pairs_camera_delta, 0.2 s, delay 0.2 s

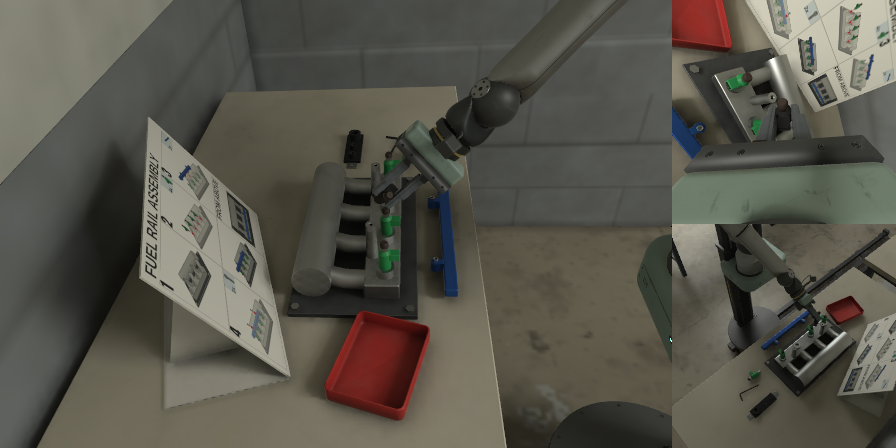R 83 -49 947, -69 61 39, -70 -71 -13, 20. Camera 729, -8 -77 -63

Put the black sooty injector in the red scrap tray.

position x=-9 y=+62 z=-62 rotation rx=+26.8 ry=-31.0 rz=-24.0 grip=-20
